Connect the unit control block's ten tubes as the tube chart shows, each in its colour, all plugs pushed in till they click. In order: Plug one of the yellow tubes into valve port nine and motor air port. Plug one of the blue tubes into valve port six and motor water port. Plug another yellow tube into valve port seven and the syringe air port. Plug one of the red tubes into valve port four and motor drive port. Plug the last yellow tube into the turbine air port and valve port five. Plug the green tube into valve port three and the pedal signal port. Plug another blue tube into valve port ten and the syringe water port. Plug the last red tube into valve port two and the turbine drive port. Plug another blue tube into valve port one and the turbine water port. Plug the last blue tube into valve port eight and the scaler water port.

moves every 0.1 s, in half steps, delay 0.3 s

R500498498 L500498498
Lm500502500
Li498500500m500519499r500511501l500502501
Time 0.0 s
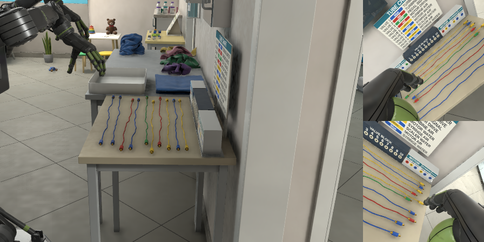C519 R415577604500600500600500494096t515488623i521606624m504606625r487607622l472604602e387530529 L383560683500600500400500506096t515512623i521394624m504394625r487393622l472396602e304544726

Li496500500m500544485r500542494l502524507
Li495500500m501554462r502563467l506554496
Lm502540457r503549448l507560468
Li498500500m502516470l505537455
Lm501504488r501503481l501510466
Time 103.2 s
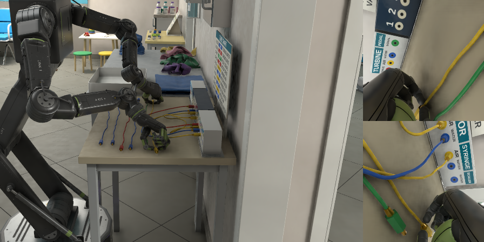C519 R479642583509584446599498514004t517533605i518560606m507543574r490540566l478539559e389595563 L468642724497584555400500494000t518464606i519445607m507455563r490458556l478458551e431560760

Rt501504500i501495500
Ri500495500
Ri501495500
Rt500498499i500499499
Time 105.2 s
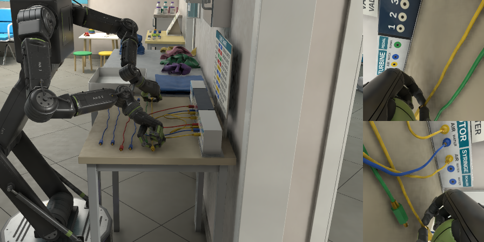C519 R475639584511579440598500519000t518537606i519556607m507544563r490541557l478541551e388595561 L466638724500579561400501498000t518464606i519445607m507455563r490458556l478458551e432559759

R427488510494474499500t500503499 L434490489506520501500
R459486522500468502500i500497499e482450460 L462488487502516502500t500497499i501503499l500500501
R484486532503464504500i500498499m500500499r500500499e500456470 L488484489500516502500m500500499r500499499l500500499
R499486538503464504500t500502499m499500500r499500500e509464477 L505482491500516502500t500499499i500502499m499500500
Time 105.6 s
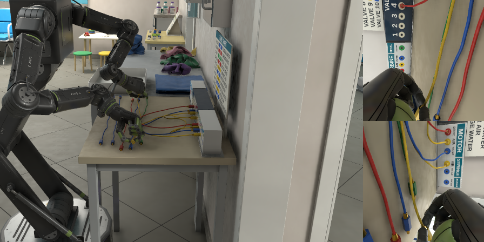C519 R456634585525569433594500534000t518536606i519556607m507544565r490542558l478541553e376588553 L449634722511570571401501514000t518464606i519445607m507456566r490458559l479459553e433560756

R508484543503462504500t500501499i500499499m500500501r500500501l501499501 L516482498498516502500m500501501r500500501l500500501
R512484547503462504500m500500502 L521482505498518502500m500501502e502462514
R515484548502462502500t500502499i500498499 L523482509498518500500t500498499e499460522
R517486548502462502500 L526484511498520500500e487472536
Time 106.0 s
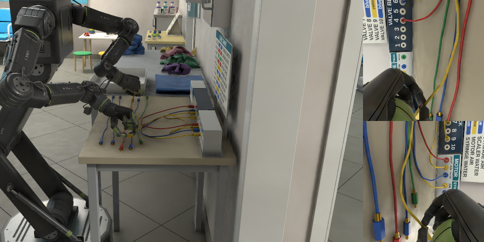C519 R454631594542571444579501561000t517537606i519556607m506544566r490542559l478541553e375577545 L449630719519570569404499528000t518464606i519445607m506456566r490458558l478459553e434557756

R523486551503462504500t501503499i501497499 L528486512498522502500e476480548
R526486555503462504500m500500499r500500499 L530486516498522502500e469482555
R530484560502460502500t501504499m500500498l500501499 L535488517498524500500t500497499i500502499e465482555
R533484566502460502500i500496498m500500497r499501498l500501498 L537488519496528501500i500503499e457482556
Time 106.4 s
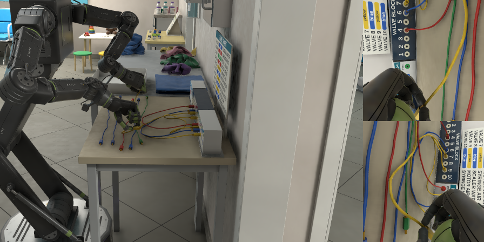C519 R458629604554573457561502579000t517537606i519556607m507544567r490542559l479540554e378575543 L454627721528571565408499540000t518464606i519445607m507457567r490458560l478459554e433551761

R538484572503462504500t500504498 L541486523496532501500t501496499m500499499r500500499l501500499e446482564
R543484579505462503500m500501498r500501498l500501498 L546486524498534502500t501496498i501504498m500499498r500500498e446476562
R548484584505464503500 L550486527498536502500t501495498m500499498r500499498l500499498
R550484586503468504500 L552486527496538503500m500499498r500499498
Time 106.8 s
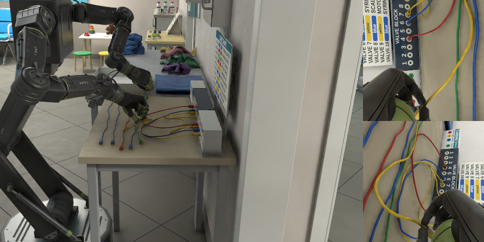C519 R466626618562574475535502594000t518537606i519555608m507544565r490542558l478541553e387574545 L463625724539572558418498557000t518464606i519445608m507457567r490458560l478459554e425547773

R552484586500472502500 L552486527496538503500i501505498m500500498r500499498l500499498
R552484586502478502500 L552488527496538503500m500500498
R552486584503482504500 L552490527495538505500
R552488584501486508500 L552490527493538507500
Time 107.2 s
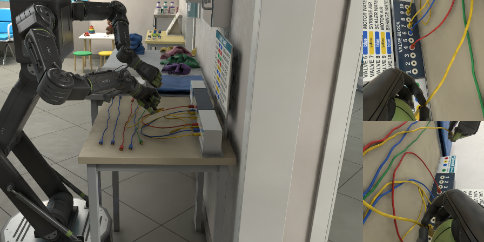C519 R477624637565576492511501599000t517538605i519555608m507545563r490543556l478542551e403576552 L475622729552573544437497578000t518463606i519445608m507455564r490457557l478458552e415541784

R552488582501490508500 L552490525493538509500
R551488580501494508500 L554490523493538511500
R551488580501496508500 L553490519495538511500
R549490578501498508500 L551490515495536511500
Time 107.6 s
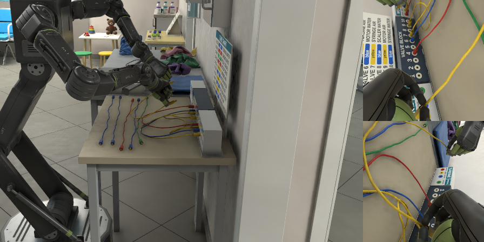C519 R489622656562579500498501600000t517538605i519555608m507545563r490543556l478542551e421577566 L488620735559577526461498592000t518464607i519445608m507455563r490457556l478458551e410535787

R537494564501500506500 L542492510497528508500e533510473
R524494543501500504500 L529496504499520506500e524520481
R511494521t501503499 L512498500499510504500
Rt500502500i500498499m500499501r500500501l501499501 Lt500496498
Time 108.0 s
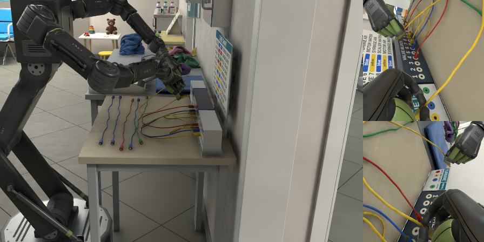C519 R501620673557582502496500600000t517538605i519555608m507545563r490543556l478542551e434576585 L500619739557582507488500599000t518463606i519446608m507455563r490457556l478458551e416531783

Rm500499503r500499502l501499502 Lt500497499i500503499m500500501r500500501l500501501
Rm500499503r500499503l501499503 Li500502499m500501503r500501502l501501502
Rm500500503 L498496498m500501504r500501503
Li500503498l501501502
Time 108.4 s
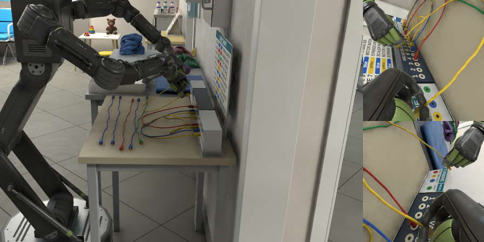C519 R503620677555583502496500600000t517538606i519555608m507545564r490543557l479541552e437575592 L503619739556583503495500600000t518463606i519446608m507455563r490457556l478458551e419533780

hold
R497500496 L497496496502502500500
hold
L499496496500500500500
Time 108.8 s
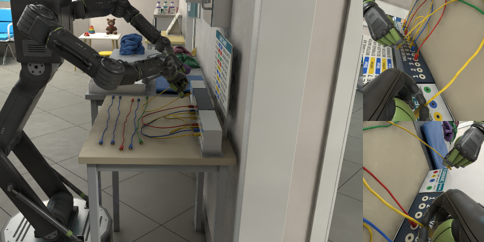C519 R503620677556583502496500600000t517538606i519555608m507544567r490542560l479541554e437575592 L503619739556583503494500600000t518463607i519446608m507456567r490458559l479460554e419533780

hold
L498498498
L498504498500500502500
L497518496501502508500e511520490
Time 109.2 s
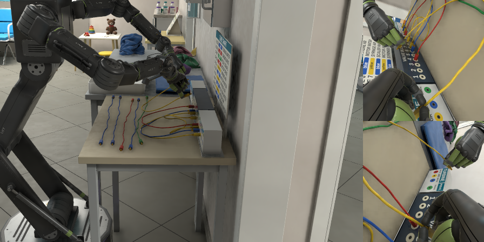C519 R503621677556583502496500600000t517538606i519555608m507544567r490542560l479541554e437575591 L503619739556583503495500600000t518463607i519446608m507456567r490458560l479460554e419533780

Re500502502 L499536496500504514500e521536479
L504554497499506522500e530550466
L508556497499506522500e536556457
L504548497500506518500e531550459
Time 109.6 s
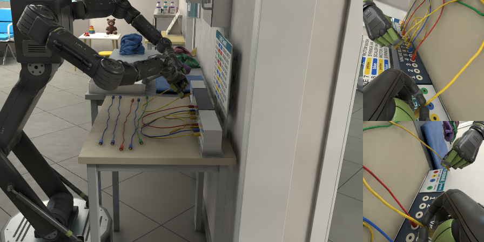C519 R503621677556583502496500600000t517538606i519555608m507544567r490542560l479541554e437575591 L503622738552585502496500600000t518463607i519446608m507456567r490458560l479460554e420535779

L502528498500504512500e516538472
L498510498501500506500e510520485
hold
R498498498 L498496498
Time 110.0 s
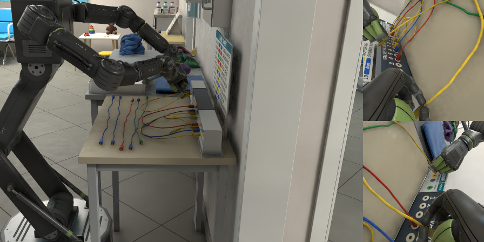C519 R504621677555583502496500600000t517538606i519555608m507544567r490542560l479541554e437575591 L504634738539592499501500600000t518463607i519446608m507456567r490458560l479460554e427545772

hold
L502496500
L508496499
L510496499
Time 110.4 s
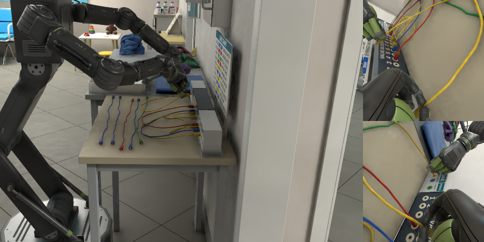C519 R503621677556583502496500600000t517538606i519555608m507544567r490542560l479541554e437575591 L504635738537593500500500600000t518463607i519446608m507456567r490458560l479460554e427547770

L508498499500498500500
L506496499
L506496499
L508494499501500496500
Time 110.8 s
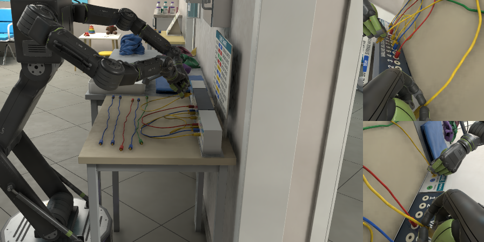C519 R504621677556583502496500600000t517538606i519555608m507544567r490542560l479541554e437575592 L506635739537593500500500600000t518463607i519446608m507456567r490458560l479460554e428548769

L510492499501500492500
L510490499500500488500t499496498i501504498
L510488501500500486500m500500499r500500499
L508490501501498490500t499495498i501505498l500499499
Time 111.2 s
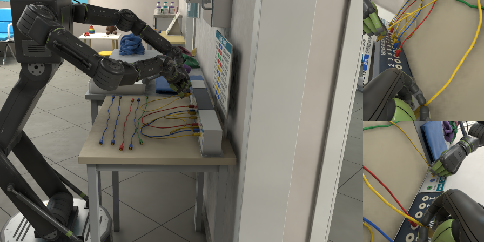C519 R503620677556583502496500600000t517538606i519555608m507544567r490542560l479541554e437575592 L507635739538592500500500600000t519463607i519446608m507456567r490458560l479460554e429549768

Li501505497m500499498r499499498l500499498
L506492499m500499498r499499498
L506492499500500498500m500499498r500499498l500499498
Lm500500498
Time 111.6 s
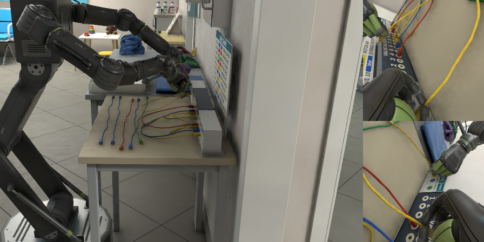C519 R503620677556583502496500600000t517538606i519555608m507544567r490542560l479541554e437575592 L508634739545589500500500600000t519463606i519446608m507456566r490458559l479459553e427549770

hold
L508492501501498494500t499493496i501507496
L519490504500494482500t499492496i501508496
L527488506501494476500r499500499
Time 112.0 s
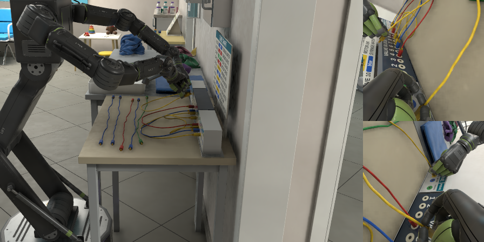C519 R503620677556583502496500600000t517538606i519555608m507544567r490542560l479541554e437575592 L508634738545589500500500600000t519463606i519446608m507455563r490457557l478458551e427549770

L534486510501494478500i501508496
L531488508502494484500
L531488508
L525490507
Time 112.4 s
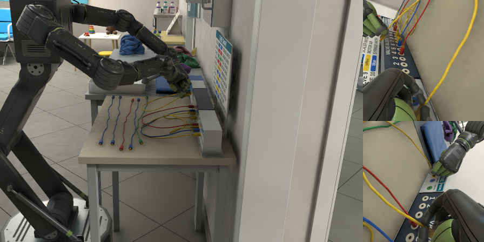C519 R503620677556583502496500600000t517538606i519555608m507544567r490542560l479541554e437575592 L509633739554584501498500600000t520463606i519446608m507455563r490457556l479458551e425550773

L510492503
L498492500499496496500
L492494499
L492494497
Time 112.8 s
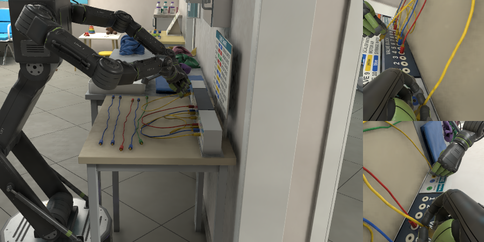C519 R503620677556583502496500600000t517538606i519555608m507544567r490542560l479541554e437575592 L509633739558582502497500600000t520463606i520445607m507455563r489457556l478458551e424552774

L492494497
Lt500494497i501506497
Lt500493496i501507496
Lt500492496i501508495
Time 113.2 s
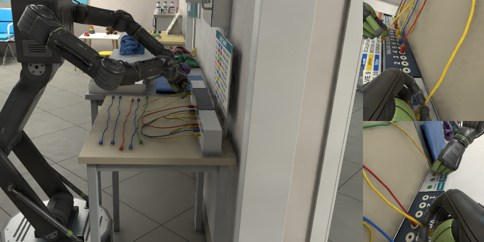C519 R504621677555583502496500600000t517538606i519555608m507544567r490542560l479541554e437575592 L509633739559581503495500600000t519463607i519446609m507455563r489457556l478458551e422551776

R490494497498500502500 Li501507495
R475488497499500504500 Lt500497498i500502497m500501504r500500503l500501503
R455488496499500508500 L494492497t500503500i500495499m500501505r501503505l501503505
R435500497500500514500 L492484497t500505501i499493499m500501509r501502508l501502507
